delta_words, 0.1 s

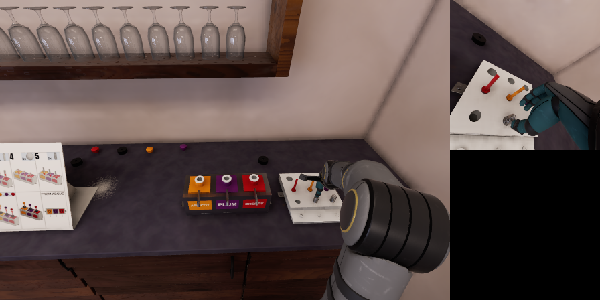R 333 574 485, 0 100 0, 47 0 89, 29, tips 12 19 105, 18 60 106, 3 60 106. Base. Camera 662, 0 63 78, 100 0 0

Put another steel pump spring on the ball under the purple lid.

R right 3 down 8 tipaway 0 open 1t500500500i500500500m500500500 B500500500
